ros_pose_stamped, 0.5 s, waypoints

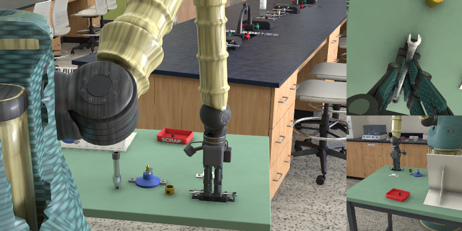R 498 -480 889, 0 0 -100, 98 -19 0, 11. Camera -848 -328 1575, 95 -3 -32, -3 -100 0
pose: {position: {x: 0.4983, y: -0.4803, z: 0.8894}, orientation: {x: -0.770, y: -0.638, z: -0.001, w: 0.002}}
gripper: {position: 0.0108}

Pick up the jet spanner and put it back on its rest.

pose: {position: {x: 0.5179, y: -0.4678, z: 0.9207}, orientation: {x: -0.763, y: -0.646, z: -0.001, w: 0.002}}
gripper: {position: 0.0002}
